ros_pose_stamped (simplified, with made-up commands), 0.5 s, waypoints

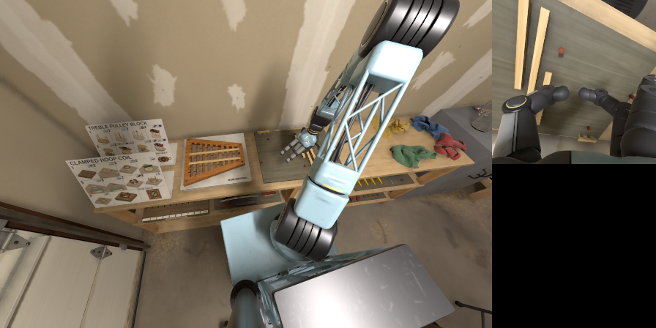R 503 -309 107, -2 11 -99, -15 98 11, 15, tips 0 -20 158, 30 121 160, 0 18 160, -30 124 157. Base. Head -16 57. Camera 7 184 930, 52 -15 -84, -27 -96 0
pose: {position: {x: 0.5034, y: -0.3086, z: 0.1066}, orientation: {x: 0.075, y: -0.996, z: -0.056, w: 0.005}}
gripper: {position: 0.0150}
thumb: {thumb_x: 0.0000, thumb_y: -0.0202, thumb_z: 0.1580}
index: {index_x: 0.0303, index_y: 0.1213, index_z: 0.1601}
middle: {middle_x: 0.0000, middle_y: 0.0180, middle_z: 0.1601}
ring: {ring_x: -0.0303, ring_y: 0.1243, ring_z: 0.1574}
base: {forward: 0.0000, left: 0.0000, turn_left: 0.000}
head: {pan: -0.278, tilt: 1.001}

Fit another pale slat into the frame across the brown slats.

pose: {position: {x: 0.4626, y: -0.4160, z: 0.0813}, orientation: {x: -0.058, y: -0.997, z: -0.056, w: -0.001}}
thumb: {thumb_x: 0.0000, thumb_y: -0.0198, thumb_z: 0.1582}
index: {index_x: 0.0303, index_y: 0.1256, index_z: 0.1558}
middle: {middle_x: 0.0000, middle_y: 0.0175, middle_z: 0.1601}
ring: {ring_x: -0.0303, ring_y: 0.1243, ring_z: 0.1576}
